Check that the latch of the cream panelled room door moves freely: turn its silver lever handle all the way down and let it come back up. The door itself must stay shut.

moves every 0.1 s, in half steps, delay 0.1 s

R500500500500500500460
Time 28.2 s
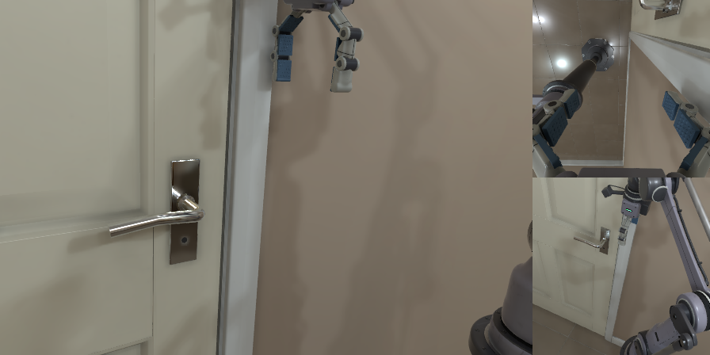C516 R514511400500600501444499583106

R494508494507500504460
R484522484519498511460
R476534477528498516471
R473538474530498519500
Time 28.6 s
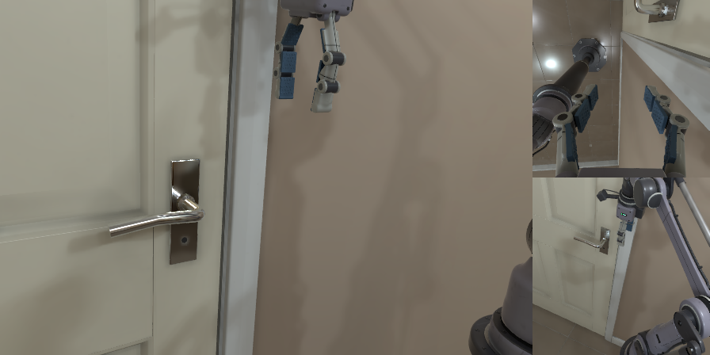C516 R511515397493599513444485581065

R472538473532498520500
R472538473532498520500
R472538473530498519500
R472536473531498518500
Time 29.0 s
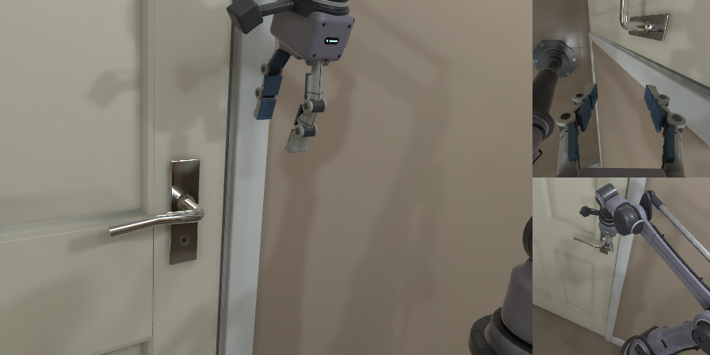C516 R504524391478591536447458574065

R472536473533498518500
R472538473532498520500
R473538474530498519500
R473536474531498518500
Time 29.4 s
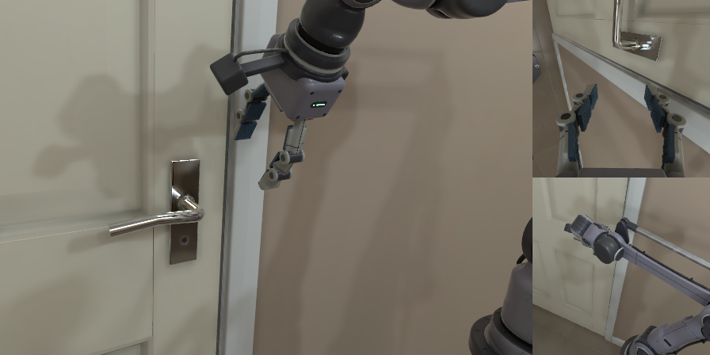C516 R498532385466575557454434559065

R472536473531498518500
R472536473531498518500
R472536473531498518500
R472534473530498519500
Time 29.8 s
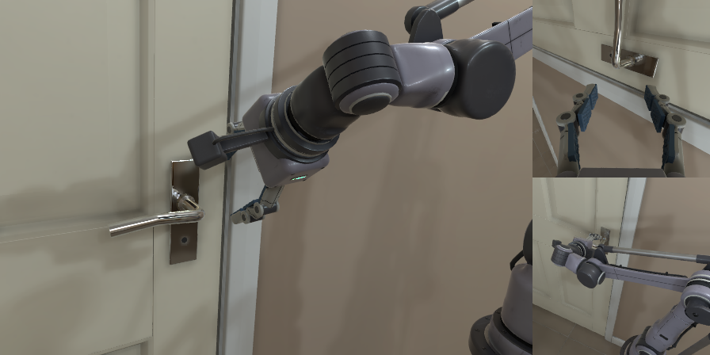C516 R491540379456553572464415539065

R473534474530498519500
R473534474531498518500
R473532474530498517500
R475530475528498516500
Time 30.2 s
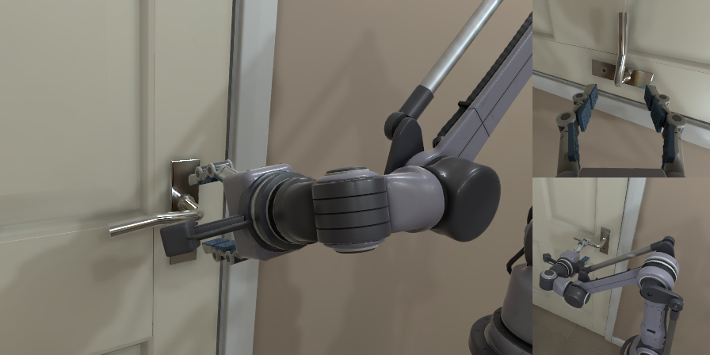C516 R485547373448527581477404517065

R484522484519500511500
R494510494507500504500
hold
hold
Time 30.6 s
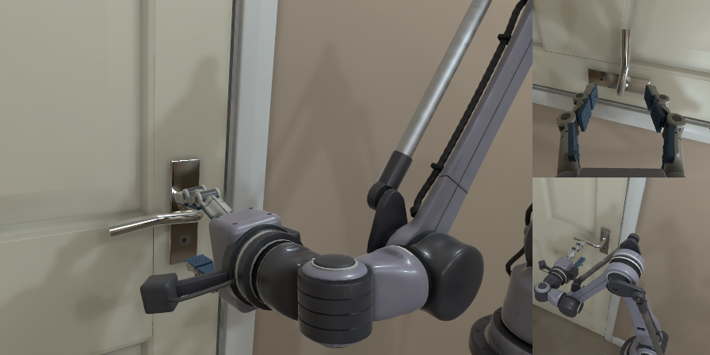C516 R483550371447517583481402508065

R496500500500500500495
R472502505
R446504511500500500493
R430508527
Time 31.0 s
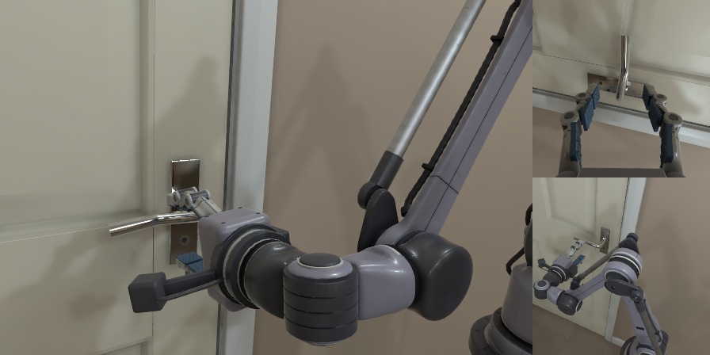C516 R477551372447517583481402508055

R428510538498500499496
R448508535
R472506526500498500460
R488504514500498500460
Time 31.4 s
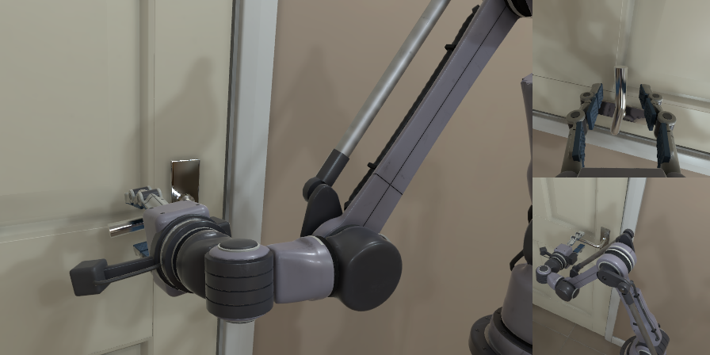C516 R466553379447518583481402509039

R497502505500500500461
hold
hold
hold
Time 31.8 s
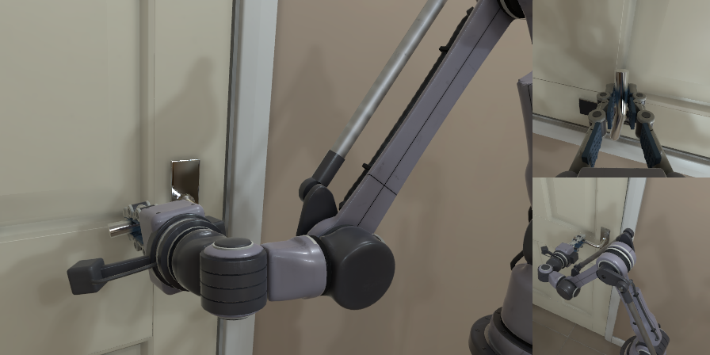C516 R465553380447518583481402509015

hold
R499502502502500497500
R499506502507500492500
R499510502509500489500
R501512503510500487500
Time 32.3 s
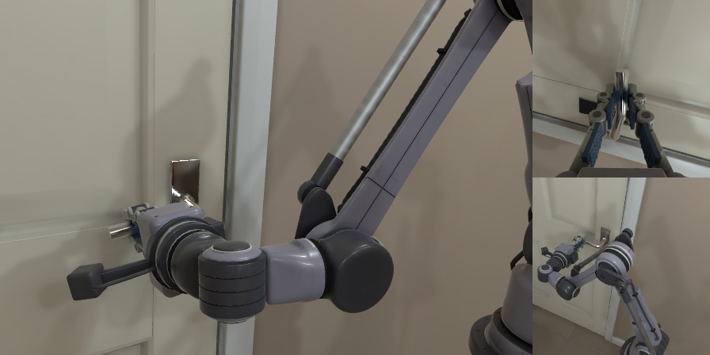C516 R465554380448518583476403505015

R501512503510500487500
R501512503510500487500
R503512504510500487500
R503512504510500487500
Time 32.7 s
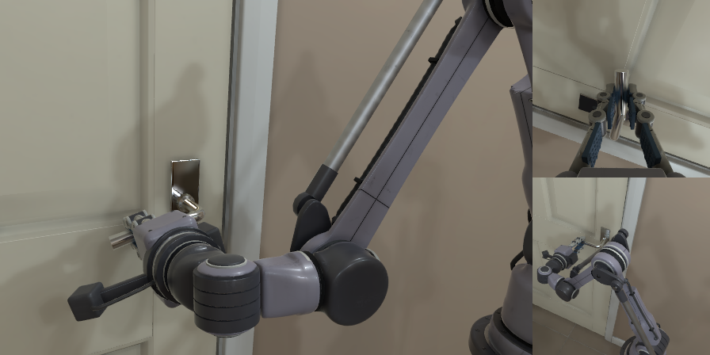C516 R465556380449517585467406499015

R503512504508500486500
R503512504508500486500
R504512505511500485500
R504512505509500484500
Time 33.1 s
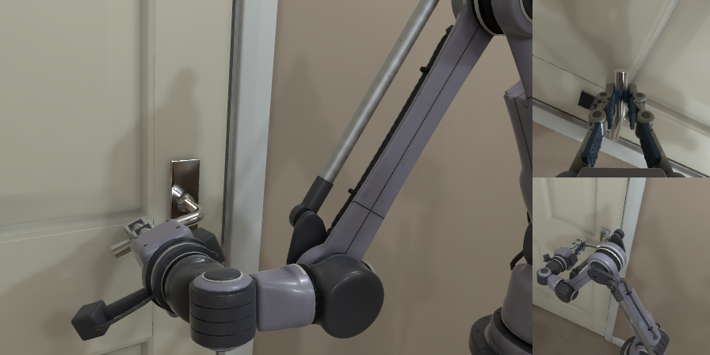C516 R466559380451516586457410493015

R504512505508500486500
R504512505508500486500
R506512506508500486500
R506512506508500486500
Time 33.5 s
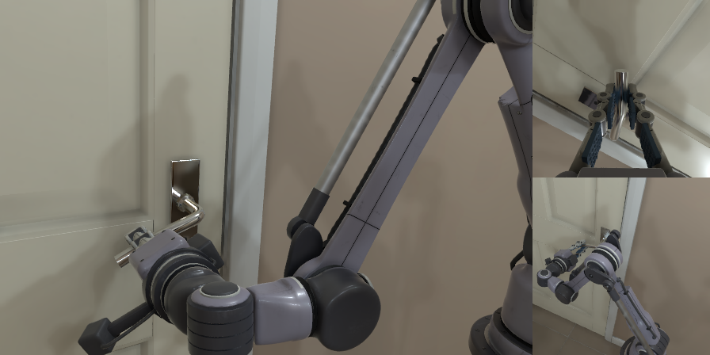C516 R467561381453515587449415487015

R506512506508500486500
R508512507508500486500
R508512507508500486500
R508510507508500486500
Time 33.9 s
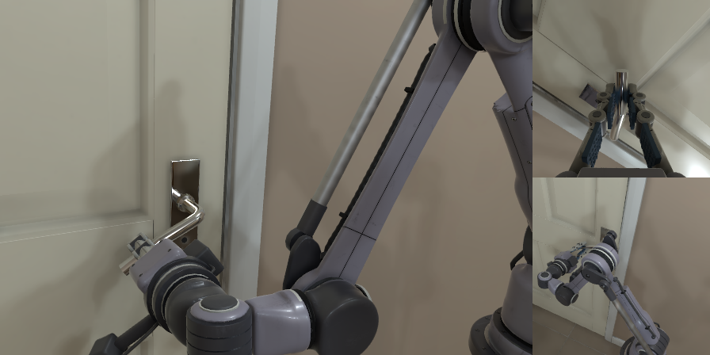C516 R467563381454514588441422482015

R508510507508500486500
R510510508509500484500
R510510508508500486500
R508508507506500490500
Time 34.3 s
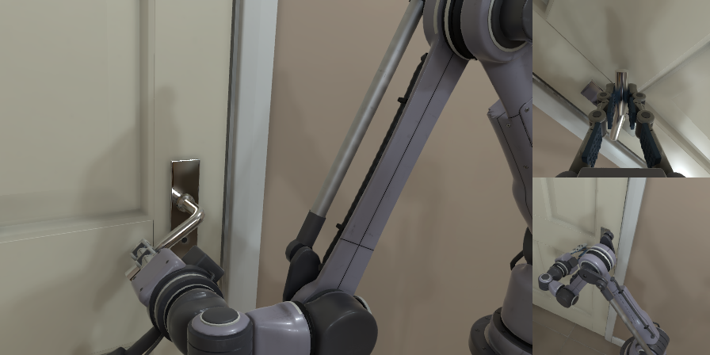C516 R468565382455513589433429477015

R508506507505500491500
R508506507505500491500
R508506507505500491500
R508506507505500491500
